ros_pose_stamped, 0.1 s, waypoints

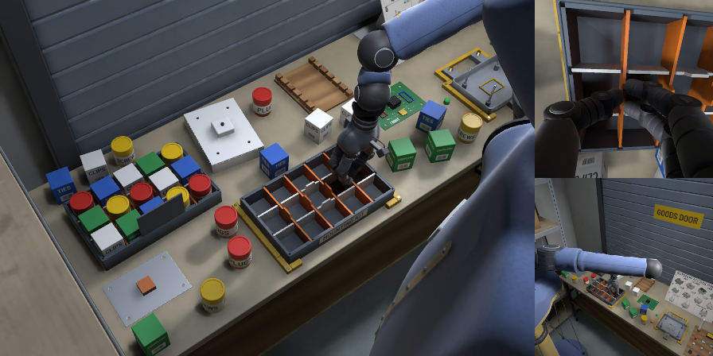R 441 -463 60, 5 10 -99, 39 91 11, 0, tips 0 -11 176, 15 10 178, -15 10 178. Base. Camera 125 452 1268, 32 -52 -79, -85 -52 0
pose: {position: {x: 0.4414, y: -0.4634, z: 0.0604}, orientation: {x: 0.200, y: 0.978, z: 0.052, w: 0.015}}
gripper: {position: 0.0000}
thumb: {thumb_x: 0.0000, thumb_y: -0.0112, thumb_z: 0.1759}
index: {index_x: 0.0152, index_y: 0.0100, index_z: 0.1778}
middle: {middle_x: -0.0152, middle_y: 0.0101, middle_z: 0.1778}
base: {forward: 0.0000, left: 0.0000, turn_left: 0.000}

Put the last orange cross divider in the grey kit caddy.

pose: {position: {x: 0.4415, y: -0.4635, z: 0.0615}, orientation: {x: 0.200, y: 0.978, z: 0.052, w: 0.016}}
thumb: {thumb_x: 0.0000, thumb_y: -0.0119, thumb_z: 0.1756}
index: {index_x: 0.0152, index_y: 0.0112, index_z: 0.1775}
middle: {middle_x: -0.0152, middle_y: 0.0112, middle_z: 0.1775}
